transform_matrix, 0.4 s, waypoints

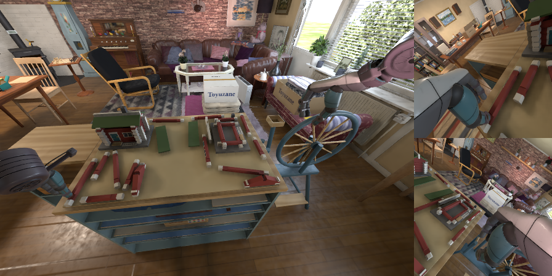R 599 -420 1133, 0 0 -100, 98 18 0, 30, tips 21 33 153, 29 83 154, 5 83 154. L 532 501 913, 0 -1 -100, -49 -87 0, 32, tips 20 -31 154, 30 -83 155, 6 -84 155. Base. Head -6 42. Camera 213 -9 1415, 74 -8 -67, -11 -99 0
right matrix: -0.176 0.984 -0.003 0.599 0.984 0.176 0.000 -0.420 0.000 -0.003 -1.000 1.133; gripper: 0.030; thumb: 0.021 0.033 0.153; index: 0.029 0.083 0.154; middle: 0.005 0.083 0.154
left matrix: 0.869 -0.494 0.002 0.532 -0.494 -0.869 -0.006 0.501 0.004 0.004 -1.000 0.913; gripper: 0.032; thumb: 0.020 -0.031 0.154; index: 0.030 -0.083 0.155; middle: 0.006 -0.084 0.155
base: 0.000 0.000 0.000
head: -0.106 0.735

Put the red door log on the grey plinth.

right matrix: -0.176 0.984 -0.003 0.599 0.984 0.176 0.000 -0.421 0.001 -0.003 -1.000 1.133; thumb: 0.021 0.032 0.153; index: 0.029 0.082 0.155
left matrix: 0.985 -0.170 -0.001 0.564 -0.170 -0.985 -0.008 0.485 0.000 0.008 -1.000 0.929; gripper: 0.031; thumb: 0.021 -0.033 0.154
